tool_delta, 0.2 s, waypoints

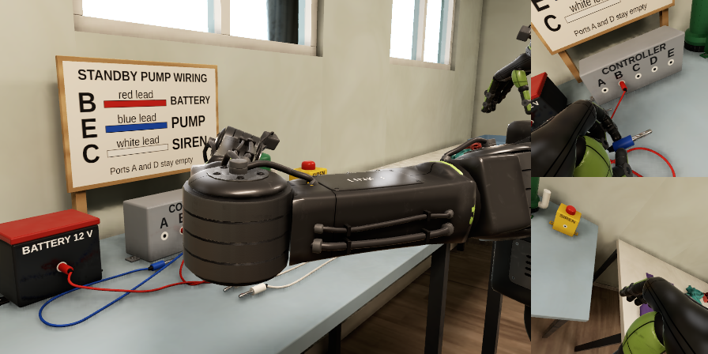R 607 45 1131, 0 100 0, -44 0 90, 96, tips 15 -12 123, 21 106 124, 4 106 125, -13 107 122, -28 104 102. L -77 270 788, 20 95 25, 78 0 -63, 3, tips 18 -34 106, 18 -58 108, 7 -45 66, -10 -42 59, -21 -40 53. Base. Camera 352, 0 19 98, 100 0 0

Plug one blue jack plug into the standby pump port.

R497501502500500500500 L503500500500500500497t500499499i501504499m500500500r500500500l500500500 B520474533
